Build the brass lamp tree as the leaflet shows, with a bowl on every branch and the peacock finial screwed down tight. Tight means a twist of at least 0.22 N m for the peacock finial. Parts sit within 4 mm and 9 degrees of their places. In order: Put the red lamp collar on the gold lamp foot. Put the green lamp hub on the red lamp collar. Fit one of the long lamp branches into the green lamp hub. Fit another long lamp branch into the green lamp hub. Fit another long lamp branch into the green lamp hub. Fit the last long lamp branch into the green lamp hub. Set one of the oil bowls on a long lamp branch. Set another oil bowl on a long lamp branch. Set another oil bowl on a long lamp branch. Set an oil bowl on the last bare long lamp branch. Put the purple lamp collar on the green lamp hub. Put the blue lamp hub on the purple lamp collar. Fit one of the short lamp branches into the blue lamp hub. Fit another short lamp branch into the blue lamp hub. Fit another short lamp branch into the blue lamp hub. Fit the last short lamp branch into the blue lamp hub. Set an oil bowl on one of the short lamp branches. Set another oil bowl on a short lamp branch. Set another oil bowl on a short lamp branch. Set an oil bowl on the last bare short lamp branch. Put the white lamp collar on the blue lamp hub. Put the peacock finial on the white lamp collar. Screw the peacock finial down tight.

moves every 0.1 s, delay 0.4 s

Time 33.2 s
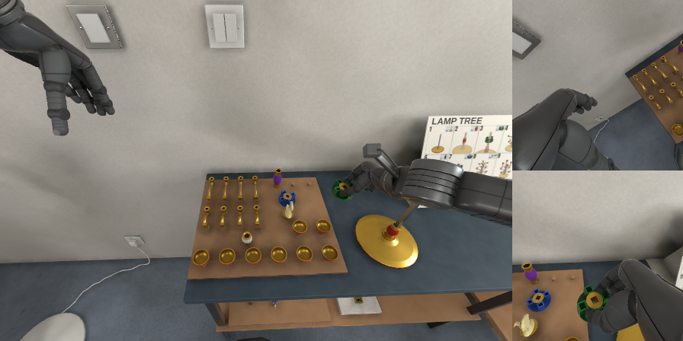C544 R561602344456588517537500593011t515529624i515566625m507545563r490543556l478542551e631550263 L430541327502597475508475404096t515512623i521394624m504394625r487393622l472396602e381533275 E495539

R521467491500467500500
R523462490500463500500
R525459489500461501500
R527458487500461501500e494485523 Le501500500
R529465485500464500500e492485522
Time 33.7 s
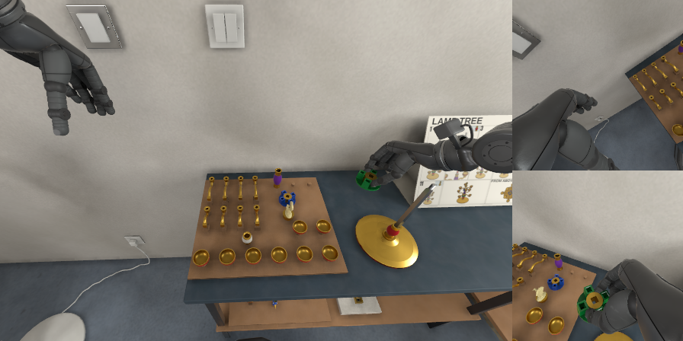C544 R571587339453588494488501599011t515529624i515566625m507545563r490543556l478542551e635551250 L430541327502597474508474404096t515512623i521394624m504394625r487393622l472396602e381533275 E495539

R533476482499470500500e493488517
R533491482499477500500
R528503485499485499500
R519512489499491499500
R510516493
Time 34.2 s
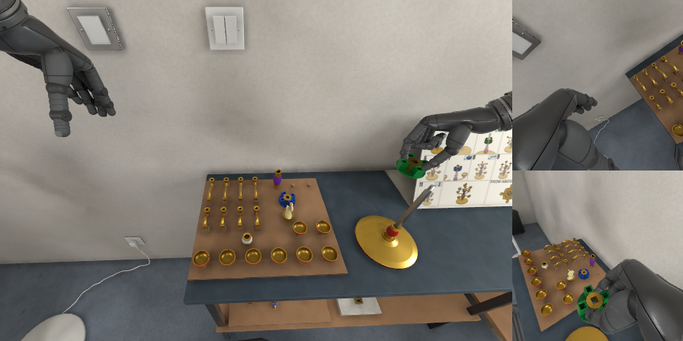C544 R586570333464588469433499574011t515529624i515566625m507545563r490543556l478542551e633546257 L430542327502597475508475404096t515512623i521394624m504394625r487393622l472396602e381534275 E495539

R503513497
R499506499
R498501499
hold
hold
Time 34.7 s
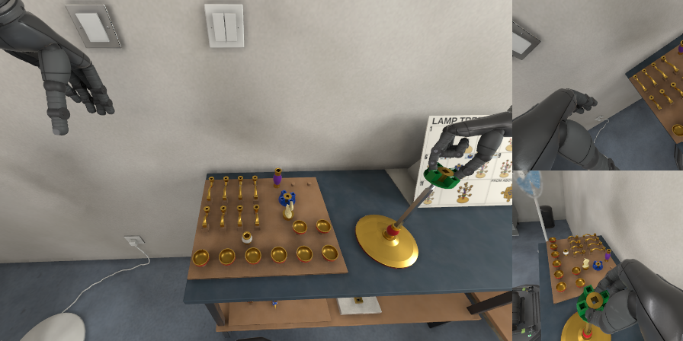C544 R597573327471588462420500560011t515529624i515566625m507545563r490543556l478542551e633546258 L430541327501597474508474404096t515512623i521394624m504394625r487393622l472396602e381534275 E495539

hold
hold
hold
R498497499
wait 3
R499502499
R499505499501500500500
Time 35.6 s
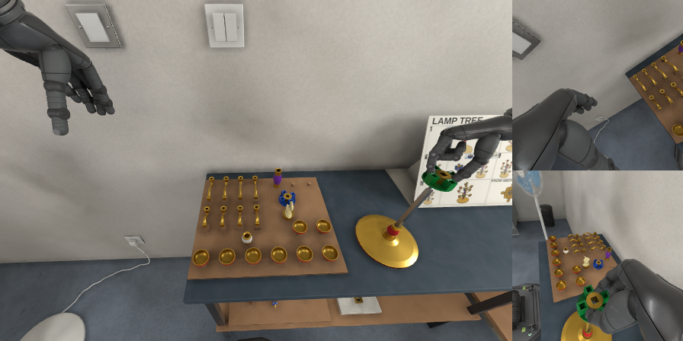C544 R597574327471588461420500560011t515529624i515566625m507545563r490543556l478542551e633546258 L430541327502597474508474404096t515512623i521394624m504394625r487393622l472396602e381534275 E495539

R499506499
R499505499
R499506499
R499507499
R499508499
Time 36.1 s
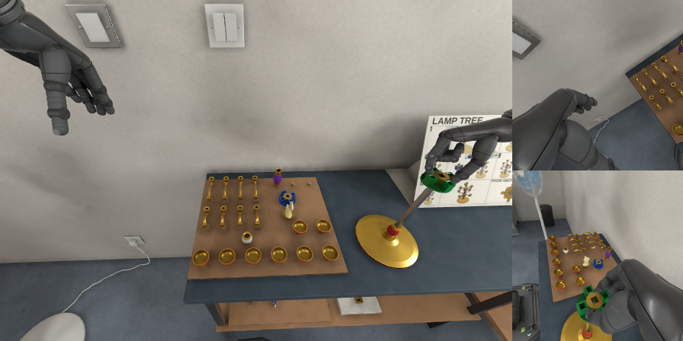C544 R596575327471588462420500560011t515529624i515566625m507545563r490543556l478542551e633546258 L430541327502597474508474404096t515512623i521394624m504394625r487393622l472396602e381534275 E495539

R499509499
R499509499
R499508499
R499504499
hold
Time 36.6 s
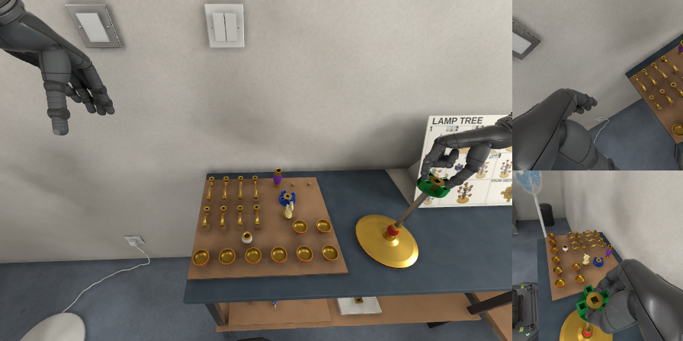C544 R596580327471588462420500560011t515529624i515566625m507545563r490543556l478542551e633547257 L430541327502597474508474404096t515512623i521394624m504394625r487393622l472396602e381534275 E495539

hold
R499504499
R499511499
R499521499
R499527499
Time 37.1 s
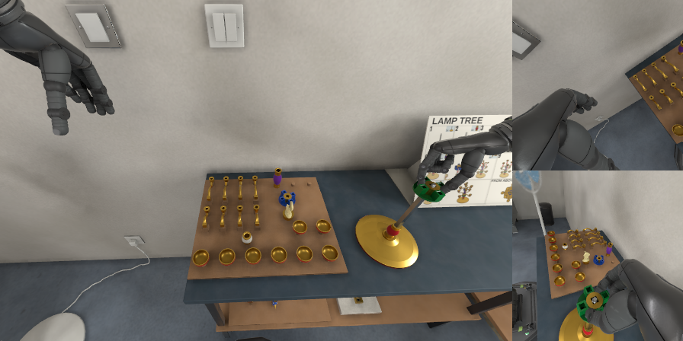C544 R596583327471588462420500560011t515529624i515566625m507545563r490543556l478542551e633548257 L430541327502597474508474404096t515512623i521394624m504394625r487393622l472396602e381534275 E495539

R499534499
R499538499
R499540499
R499538499
R498532499e499501505
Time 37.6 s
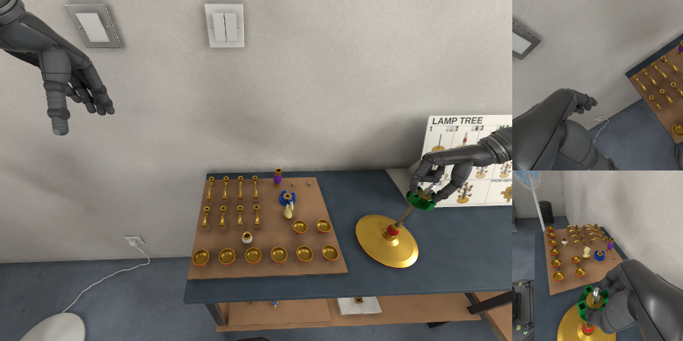C544 R596592327471588462420500560011t515529624i515566625m507545563r490543556l478542551e633549257 L430541327502597474508474404096t515512623i521394624m504394625r487393622l472396602e381534275 E495539

R499527499
R499518499
R499514499
R499510499
R499508499
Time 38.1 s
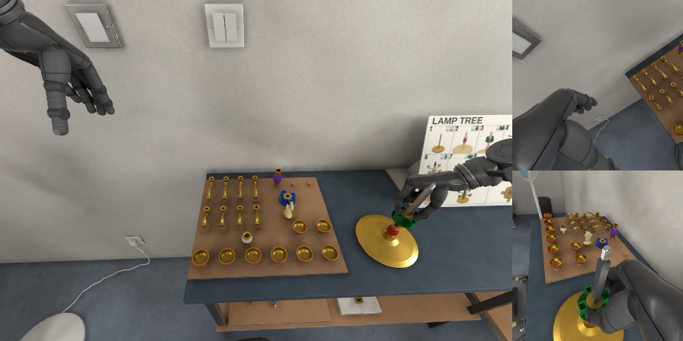C544 R596611327471588462420500560011t515529624i515565625m507545563r490543556l478542551e633552259 L430541327501597474508474404096t515512623i521394624m504394625r487393622l472396602e381534275 E495539

hold
hold
hold
R499499499t501510497i501491497
Rt501500500i500499500
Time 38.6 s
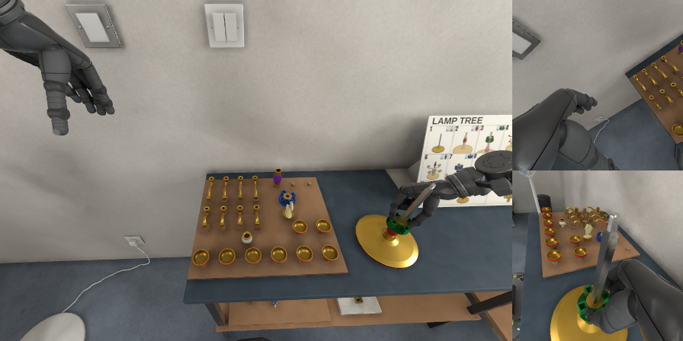C544 R596618327471588462420500560011t515529624i515565625m507545563r490543556l478542551e632553260 L430541327502597474508474404096t515512623i521394624m504394625r487393622l472396602e381534275 E495539

Rt500499500i500501500
Rt500499500i500501500
Rt500498500i500502500
Rt500498500i500503500
Rt500491500i500508500m500499504r500498504l500498502
Rt500492500i500506500m500500506l501497503
R499498499t500495500m500500506r500498507l501498505
Ri500501500m500500506
Rm500499505r500500504l500499503
Rr500500502l500500502
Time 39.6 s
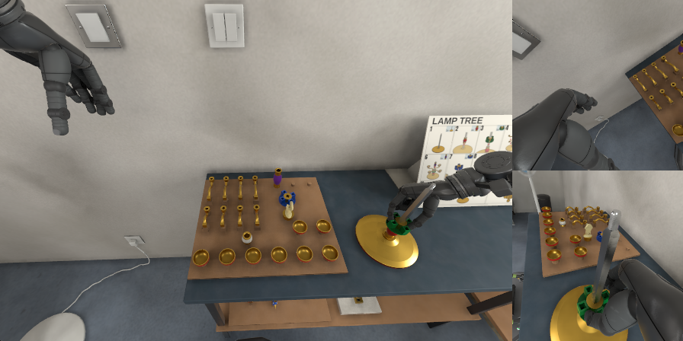C544 R596618327471588462420500560020t515523625i515571625m507544564r490542557l478541552e632553261 L430541327502597474508474404096t515512623i521394624m504394625r487393622l472396602e381534275 E495539

Rr500500502l500500502
Rr500500502
Rl500500501
Rl500500501
R499497499
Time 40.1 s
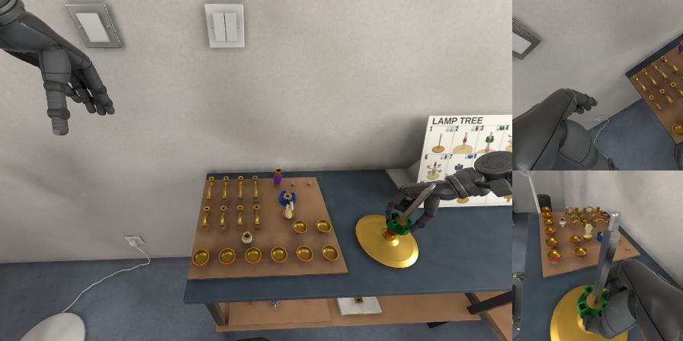C544 R596618327471588462420500560026t515518625i515575625m507543574r490540565l479539558e632553261 L430541327502597474508474404096t515512623i521394624m504394625r487393622l472396602e381534275 E495539

R499494499
R499491499m500500501
R499488500
R501487502
R505489507
R508492513
R509492519
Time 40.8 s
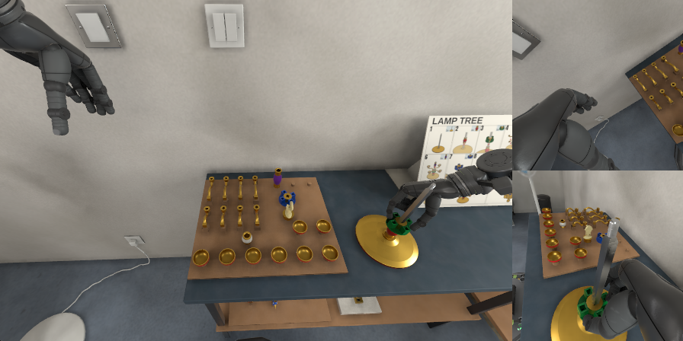C544 R596616327471588462420500560026t515518625i515575625m507543574r490541566l478539559e632552260 L430541327502597474508474404096t515512623i521394624m504394625r487393622l472396602e381534275 E495539

R502493521t500506500i500495500
R489495519501499499500
R474498515501497499500t500506500i500495500
R463499513501495498500t500501500i500499500e491497518
R452500514502493498500t501506499i501494499m500500499r500500499e488496522
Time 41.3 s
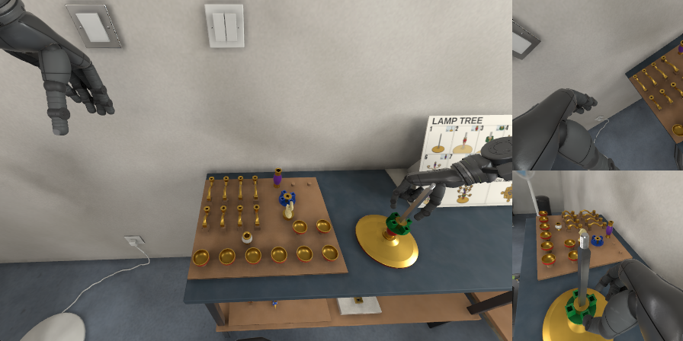C544 R599612333471588462420499560026t515518625i515575625m507543574r490541566l478539559e631552264 L430541327502597474508474404096t515512623i521394624m504394625r487393622l472396602e381534275 E495539

R443500516503490498500t500502500i500497500m500501500r500499500e483495529
R438501517504488498500t500505499i500496499e479497532
R436502517504487498500t501511497i501489497m500500498r500500498l501501498e474497536
R436502517505486498500t500499500i499500500m499500500r500501500l501500500e470499537
R436502517505485498500i499504501r500500501e464498539
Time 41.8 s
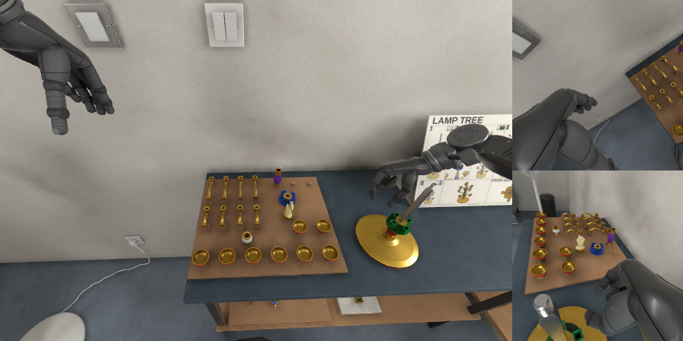C544 R584612341476589462416500554014t515527624i516568625m507543574r490541566l478539559e626551274 L430541327502597474508474404096t515512623i521394624m504394625r487393622l472396602e381534275 E495539

R435502518506484499500i499506502m500500501l500500501
R436501518506485499500
R436501517505485499500e450504536
R436502517505486499500e445504534
R437502517505486499500e442509529
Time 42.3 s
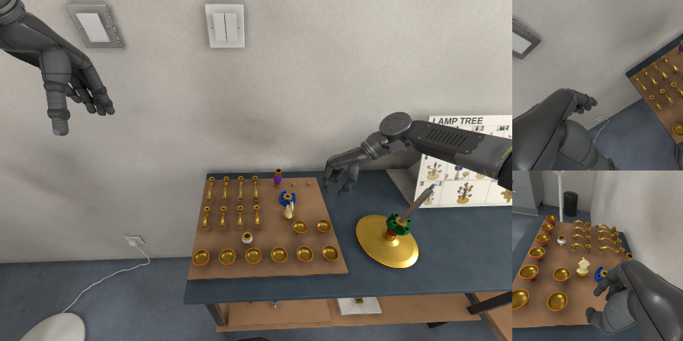C544 R553614350488593464405500532012t515528624i515566625m506544574r490540566l479539559e613550292 L430541327501597474508474404096t515512623i521394624m504394625r487393622l472396602e382534275 E495539

R438502517505488500500e440514525
R443502515504490500500
R451502513503492500500
R461503510503495500500
R470507506502497500500
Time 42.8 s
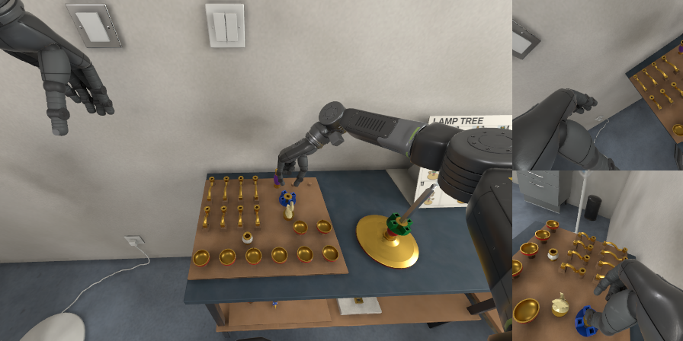C544 R522615359498595470400500507014t515527624i515567626m506544574r490540566l479539559e587552309 L430541326502597474508474404096t515512623i521394624m504394625r487393622l472396602e382534275 E495539

R481512502
R491514498
R499511497
hold
R501500499
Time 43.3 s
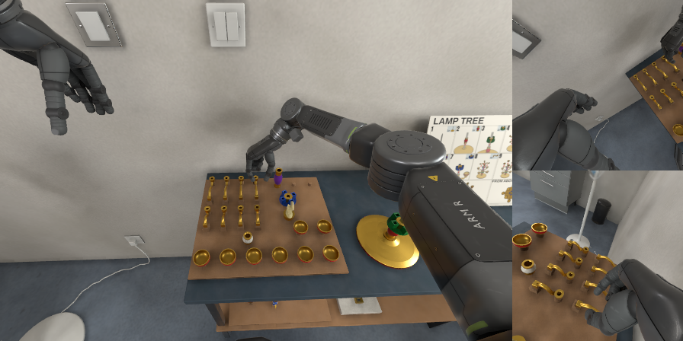C544 R501618365501596473400500496014t515527624i515567626m506544574r490540566l479539559e562558315 L430541326502597474508474404096t515512623i521394624m504394625r487393622l472396602e382533274 E495539

hold
hold
hold
hold
R502499499
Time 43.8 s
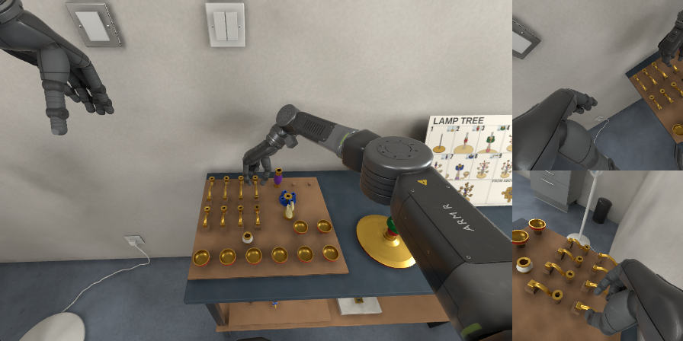C544 R500622364501596474400500496014t515527624i515567626m506544574r490540566l479539559e559561315 L430541326502597474508474404096t515512623i521394624m504394625r487393622l472396602e382533275 E495539

R503499499
hold
hold
hold
R501505494
R501512489
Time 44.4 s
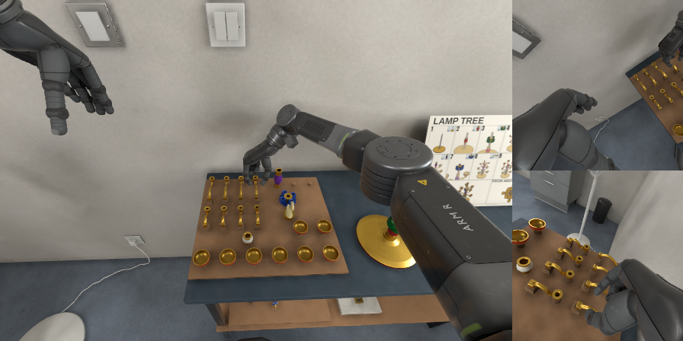C544 R500622365501596474400500496014t515527624i515567626m506544574r490540566l479539559e559561315 L430541326502597474508474404096t515512623i521394624m504394625r487393622l472396602e382533274 E495539

R502520487
R502523489t500503500i500496500
R501521494t500505499i500495499
R500515497t501518495i502482494m500500498r500501498l500500498
R500508499t500501500i500498500m500500501r499500500l500500501
Rt501509498i502490497m500500499r500500499l500500499
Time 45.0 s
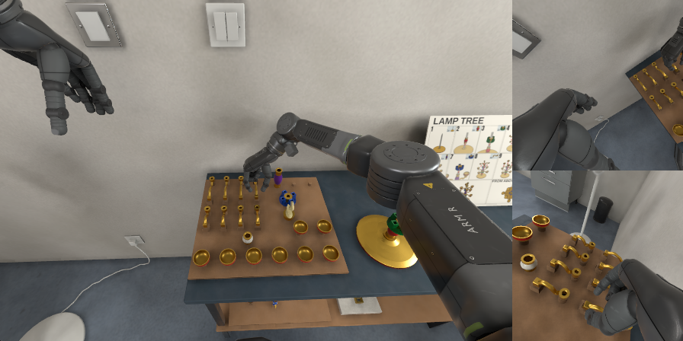C544 R500628361501596474400500496013t515527624i515567626m506544574r490540566l479539559e563562315 L430541326502597474508474404096t515512623i521394624m504394625r487393622l472396602e382533275 E495539

Rt502519493i504480492m500500497r500500497l500500498
Rt502521491i504478490l501500497
Rt503529485i503470483m500500497r500500497l501501497
Rt504530484i502468481m500500497r500500497
Rt505533483i505466480m500500497l500500498
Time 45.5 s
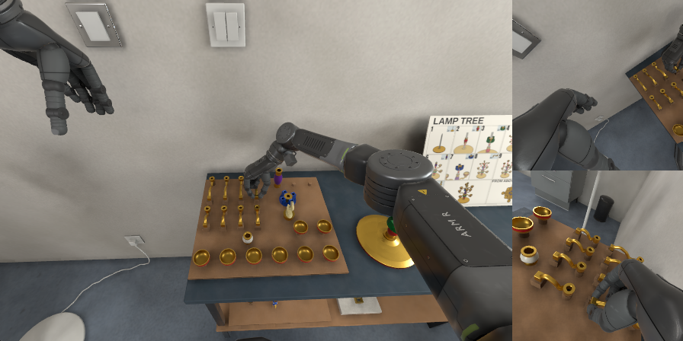C544 R500633360501596474400500497000t516535623i517558624m506543573r490540565l479539559e563567314 L430541326502597474508474404096t515512623i521394624m504394625r487393622l472396602e382533275 E495539

Rt506533483m500500497r500500497l500500498
Rm500500497l500500498
Rm500500497r500501497l500501498
R501496499
R501490499t507534482m500501498l500501498
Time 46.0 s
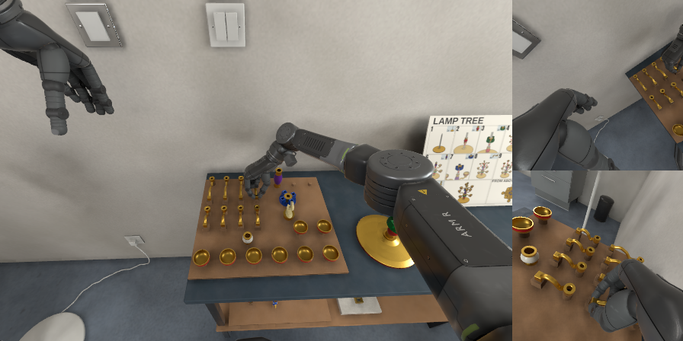C544 R500633360501596474400500496000t514537622i517557624m507544568r490540560l479540554e563567314 L430541326502597474508474404096t515512623i521394624m504394625r487393622l472396602e382533275 E495539

R501484499r499501499
R501480499
R501478499
R501478499r500502499l500501500
R501482499
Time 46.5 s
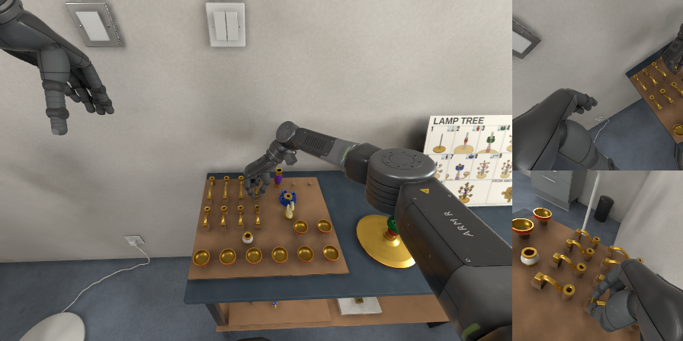C544 R500631360501596474400500496000t514537623i517557624m507544564r490541557l478541551e563566314 L430541326502597474508474404096t515512623i521394624m504394625r487393622l472396602e382533274 E495539

R501490499
hold
hold
R502492498
R506485497
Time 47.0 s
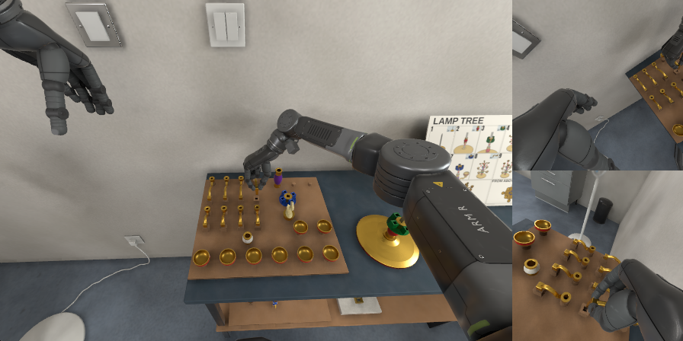C544 R500622360501596474400500496000t514537623i517557624m507545563r490543556l478542551e566561314 L430541326502597474508474404096t515512623i521394624m504394625r487393622l472396602e382533275 E495539

R516480496501499501500
R527479493t508534482e528486495
R540477490501499500500e539483491
R548474487502499500500e546482487
R556474485502498500500e549485483
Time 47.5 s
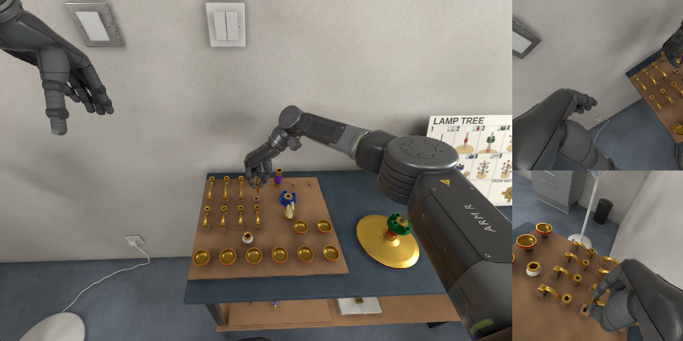C544 R501619360501596474400500496000t514537623i517557624m507545563r490543556l478542551e567560314 L430541326502597474508474404096t515512623i521394624m504394625r487393622l472396602e382533274 E495539

R560473484502497500500e549486478
R563476483502497500500e547488475
R564479483502497500500e545491471
R566484483503497500500e542495470
R566490483503497500500e537498471
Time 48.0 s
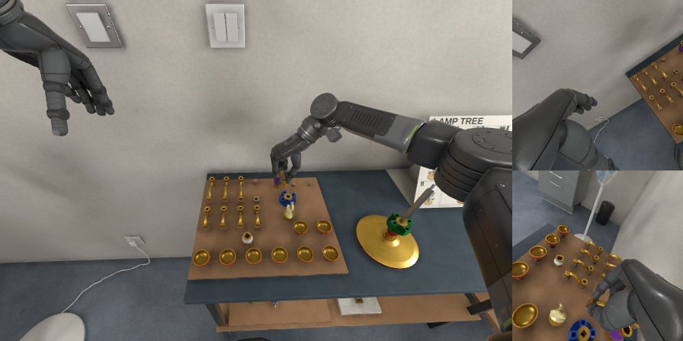C544 R523608355501597477400500494000t516536623i517557624m507545563r490543556l478542551e587552309 L430541326502597474508474404096t515512623i521394624m504394625r487393622l472396602e382534274 E495539

R567494483503497500500e534499470
R567497482502497500500e530500470
R566498482502497500500e526500471
R565499483502497500500
R558501483
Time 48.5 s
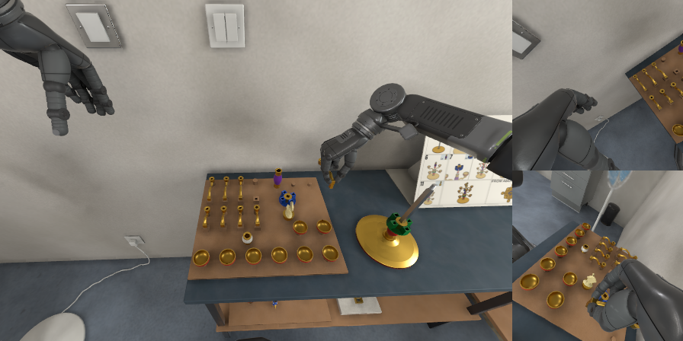C544 R555600347502598482401500489000t516536623i517557624m507545563r490543556l478542551e609548295 L430541327502597474508474404096t515512623i521394624m504394625r487393622l472396602e382534275 E495539

R550505483501499499500
R536510484
R524516483500499499500
R512518485
R505515489
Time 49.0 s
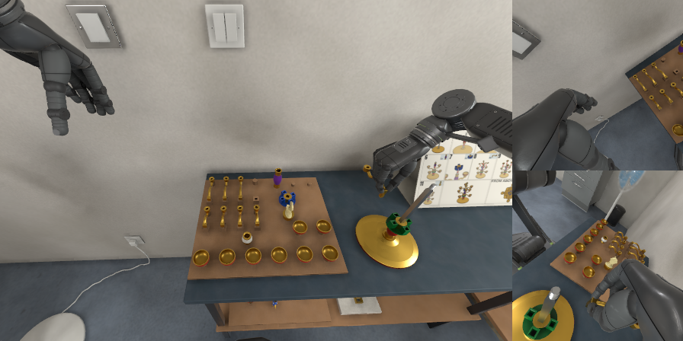C544 R586601339502599486401500485000t516536623i517557624m507545563r490543556l478542551e622549280 L430541327502597474508474404096t515512623i521394624m504394625r487393622l472396602e381534275 E495539

R500508494
hold
hold
hold
hold
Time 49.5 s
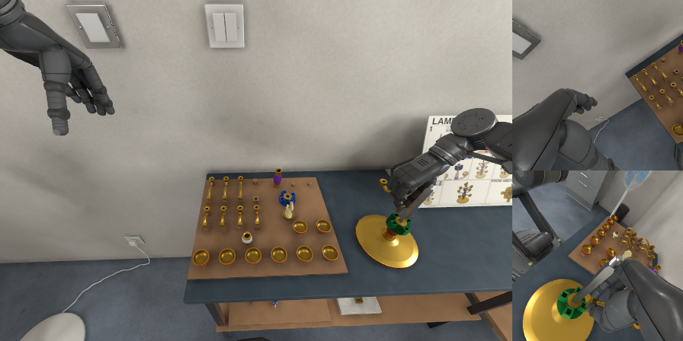C544 R595608333503599486401501484000t516536623i517557624m507545563r490543556l478542551e627552273 L430541327502597474508474404096t515512623i521394624m504394625r487393622l472396602e381534275 E495539

hold
R498498499
hold
hold
hold
R499499499500504500500t508534481
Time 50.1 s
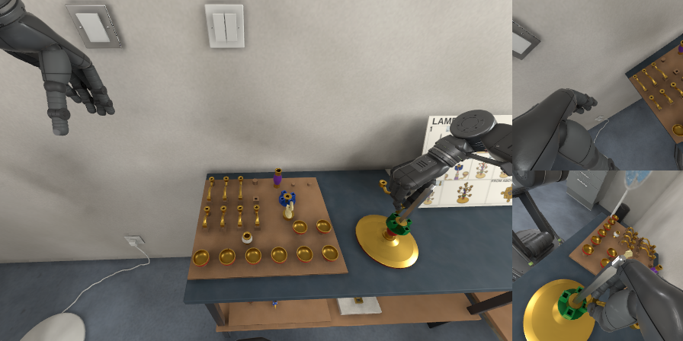C544 R595609333503599486401501484000t516536623i517557624m507545563r490543556l478542551e627552272 L430541327502597474508474404096t515512623i521394624m504394625r487393622l472396602e381534275 E495539

R499500499500508499500
R500501498500509498500
R500502498500507499500
R500503498t502533482
R499504499
R500504499t499532483
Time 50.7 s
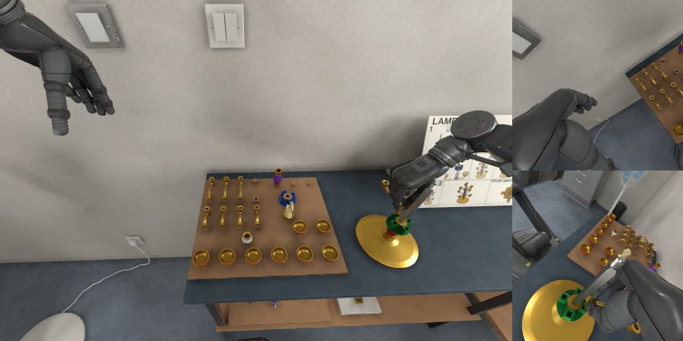C544 R594609333503599485401501489000t518537623i517557624m507545563r490543556l478542551e628552271 L430541327502597474508474404096t515512623i521394624m504394625r487393622l472396602e381534275 E495539

R500504499500500499500
hold
Rt498532484
hold
hold
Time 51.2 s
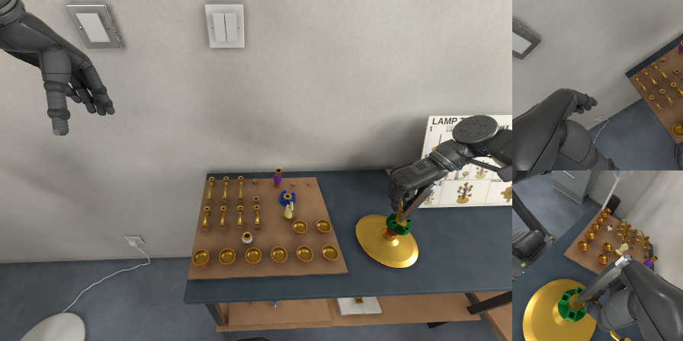C544 R595611333502599485400502495000t523538622i516557624m507545563r490543556l478542551e628552270 L430541327502597474508474404096t515512623i521394624m504394625r487393622l472396602e381534275 E495539

R500500498t497532483
R500496498
R500493499
R499491499t497531483i508465478
hold
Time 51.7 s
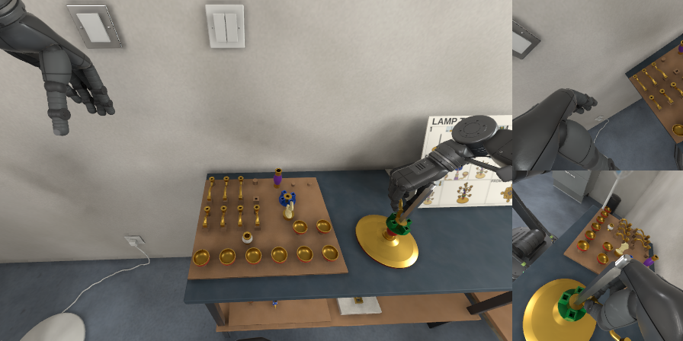C544 R595611333503599485400502496000t523538622i516557624m507545563r490543556l478542551e628553270 L430542327502597474508474404096t515512623i521394624m504394625r487393622l472396602e382534275 E495539

hold
hold
R500498499502498501500e500495501
R500498499503495502500e500496500
R500497499504493503500
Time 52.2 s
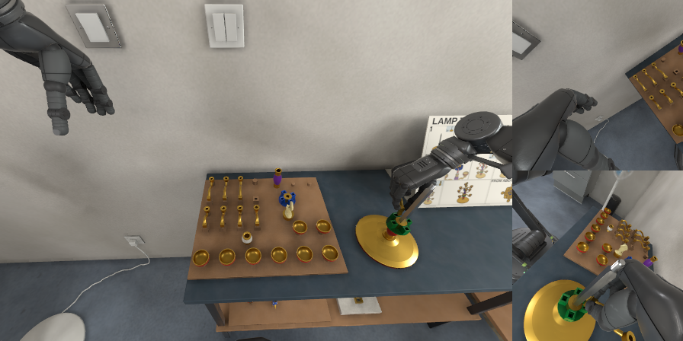C544 R595608333503599485400503495000t520538622i516557624m507545563r490543556l478542551e628552270 L430541327502597474508474404096t515512623i521394624m504394625r487393622l472396602e381534275 E495539

R499498498504492503500
R500498498504493503500
R500498498503493502500
R500498498502496501500
hold
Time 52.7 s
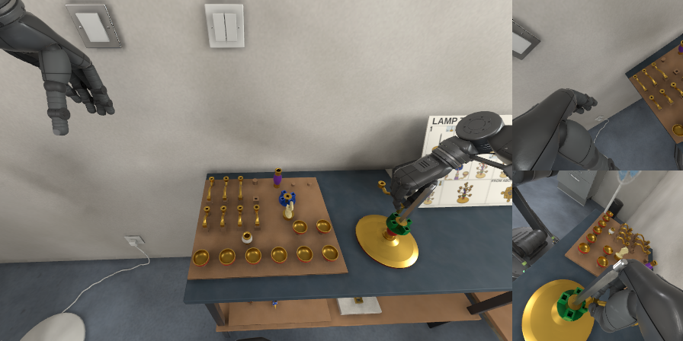C544 R595608333502599488401501490000t514537622i516557624m507545563r490543556l478542551e628551270 L430541327502597474508474404096t515512623i521394624m504394625r487393622l472396602e381534275 E495539

Rt510531484
hold
Rt514532484i507467479
R499496501t507517494i503482492
R499491503t499500500i499500500
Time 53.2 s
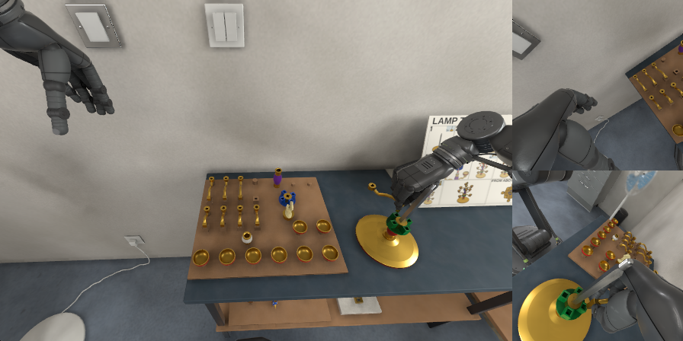C544 R595608332499600492402498481000t509538621i517556624m507545563r490543556l478542551e629551269 L430541327502597474508474404096t515512623i521394624m504394625r487393622l472396602e381534275 E495539

R498485506t499500500i499501500
R497483507t500499500i499501500
R497482507t501499499i500501499
R498484506t502495500i500505500m500500502r500499502l500499501
R498487504t504488502i499513501r500498503l501498503
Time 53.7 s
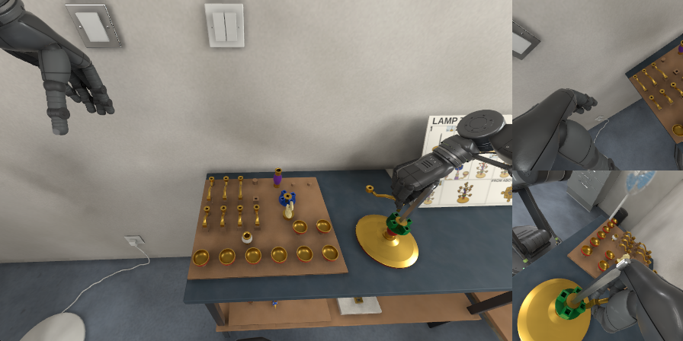C544 R595607333499600492402498481000t508536622i517556624m507545563r490543556l478542551e628551270 L430541327502597474508474404096t515512623i521394624m504394625r487393622l472396602e381534275 E495539

Rt505483502i499518501m500499507r500498507l501498506
Rt505481502i499519501m500499504r500500504l500499504
Rm500500506r500500503l500500502
Rm500500505r500500502l500500502
Rt501498500i500501500
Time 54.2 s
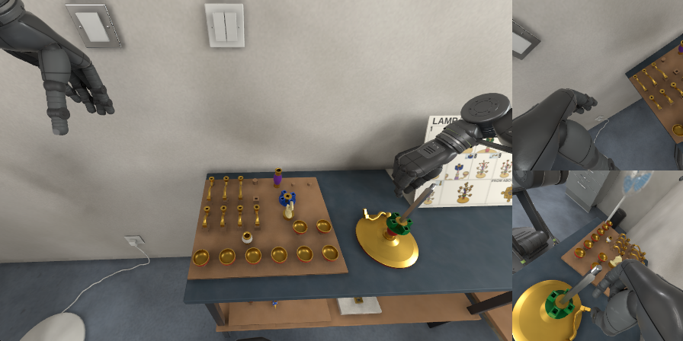C544 R594600337499600492402498481009t509530622i516564624m507545565r490542558l478541552e627549273 L430541327502597474508474404096t515512623i521394624m504394625r487393622l472396602e382534275 E495539

Rt501499500r500500502
R500496500l501500501
R500492501r500500501
R500493505500501500500r500499501l500500501
R500500509501504500500
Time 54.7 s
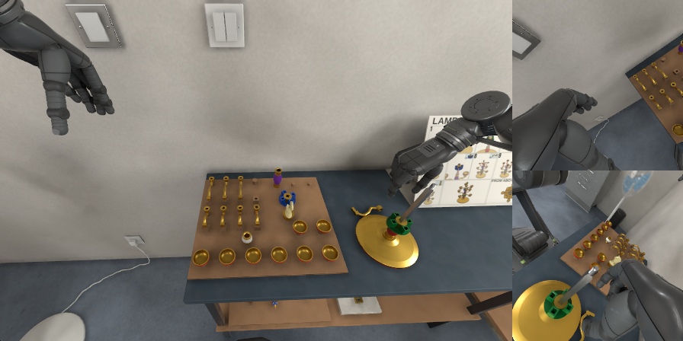C544 R594599337499600492402498481036t514512624i515582625m507544574r490541564l478540558e627549273 L430541327502597474508474404096t515512623i521394624m504394625r487393622l472396602e381534275 E495539

R501509516502510500500r500499501l500499501
R502516521503517499500
R503522526503523499500
R503526529504528499500e500504501
R503526530504527499500
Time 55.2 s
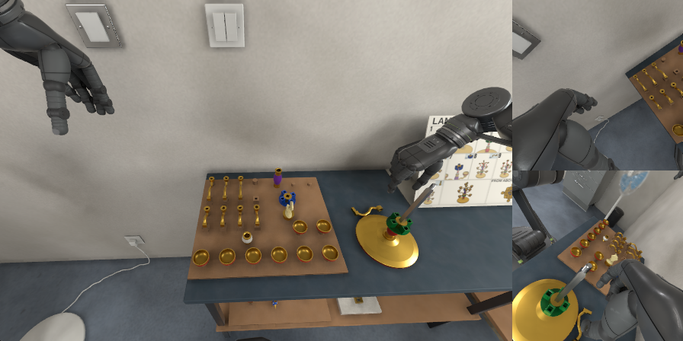C544 R594599340499600493401498485037t515511624i515582625m507544574r490540565l478540559e626549275 L430541327502597474508474404096t515512623i521394624m504394625r487393622l472396602e382534275 E495539

R503523526504522499500
R502520517502513499500
R501516509501506499500
R499510503
hold
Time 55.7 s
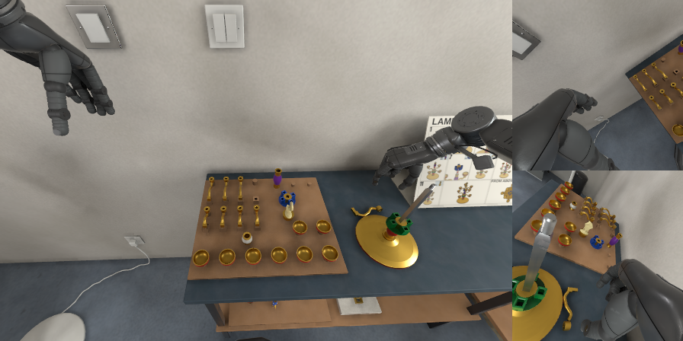C544 R596611354499600498403499525037t515511624i515582625m507544574r490540566l478539560e625552276 L430541327502597475508474404096t515512623i521394624m504394625r487393622l472396602e381534275 E495539

hold
R500499499500501500500
R503500499498505501500t500506500i500494500
R507501499496509502500t500512500i500488500
R510502498493516503500t500512500i500488500
